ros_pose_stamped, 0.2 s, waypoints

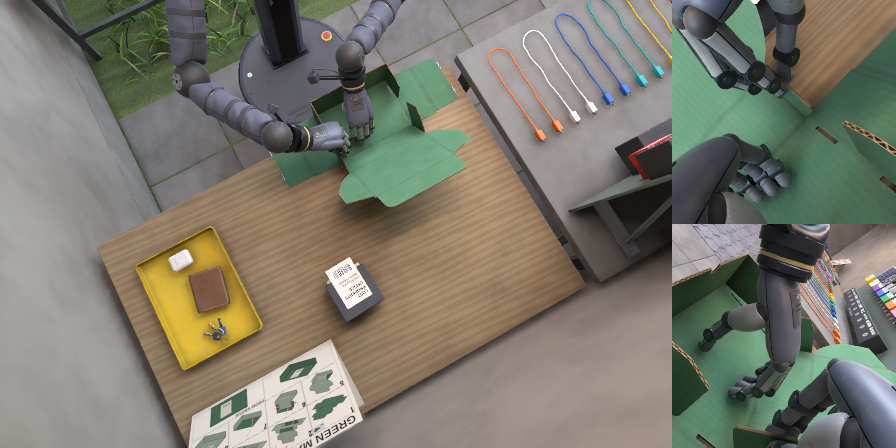R 591 -121 85, 27 18 -95, -2 98 19, 0, tips 13 38 124, 21 50 125, 5 52 125, -14 52 122, -28 49 109. L 536 -42 17, 0 -1 -100, -97 25 -1, 54, tips 15 -11 125, 21 -80 125, 3 -81 125, -12 -81 122, -28 -83 109. Base. Camera 927 -303 1174, -14 7 -99, 48 88 0
right_pose: {position: {x: 0.5909, y: -0.1212, z: 0.0854}, orientation: {x: 0.005, y: 0.987, z: 0.094, w: 0.134}}
right_gripper: {position: 0.0000}
right_thumb: {thumb_x: 0.0128, thumb_y: 0.0380, thumb_z: 0.1241}
right_index: {index_x: 0.0212, index_y: 0.0502, index_z: 0.1255}
right_middle: {middle_x: 0.0048, middle_y: 0.0518, middle_z: 0.1247}
right_ring: {ring_x: -0.0143, ring_y: 0.0519, ring_z: 0.1225}
right_little: {little_x: -0.0278, little_y: 0.0493, little_z: 0.1092}
left_pose: {position: {x: 0.5364, y: -0.0415, z: 0.0174}, orientation: {x: 0.612, y: -0.791, z: 0.005, w: 0.001}}
left_gripper: {position: 0.0540}
left_thumb: {thumb_x: 0.0149, thumb_y: -0.0113, thumb_z: 0.1246}
left_index: {index_x: 0.0210, index_y: -0.0801, index_z: 0.1253}
left_middle: {middle_x: 0.0035, middle_y: -0.0806, middle_z: 0.1250}
left_ring: {ring_x: -0.0124, ring_y: -0.0814, ring_z: 0.1220}
left_little: {little_x: -0.0277, little_y: -0.0828, little_z: 0.1094}
base: {forward: 0.0000, left: 0.0000, turn_left: 0.000}

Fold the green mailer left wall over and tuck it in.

right_pose: {position: {x: 0.5677, y: -0.1222, z: 0.0641}, orientation: {x: 0.002, y: 0.991, z: 0.062, w: 0.121}}
right_thumb: {thumb_x: 0.0188, thumb_y: 0.0590, thumb_z: 0.1161}
right_index: {index_x: 0.0202, index_y: 0.0402, index_z: 0.1215}
right_middle: {middle_x: 0.0040, middle_y: 0.0488, middle_z: 0.1231}
right_ring: {ring_x: -0.0113, ring_y: 0.0449, ring_z: 0.1195}
right_little: {little_x: -0.0277, little_y: 0.0493, little_z: 0.1092}
left_pose: {position: {x: 0.5362, y: -0.0400, z: -0.0008}, orientation: {x: 0.612, y: -0.791, z: 0.008, w: -0.007}}
left_gripper: {position: 0.0382}
left_thumb: {thumb_x: 0.0198, thumb_y: -0.0174, thumb_z: 0.1254}
left_index: {index_x: 0.0210, index_y: -0.0809, index_z: 0.1253}
left_middle: {middle_x: 0.0034, middle_y: -0.0808, middle_z: 0.1250}
left_ring: {ring_x: -0.0124, ring_y: -0.0813, ring_z: 0.1219}
left_little: {little_x: -0.0279, little_y: -0.0833, little_z: 0.1091}
base: {forward: -0.0001, left: 0.0000, turn_left: 0.000}
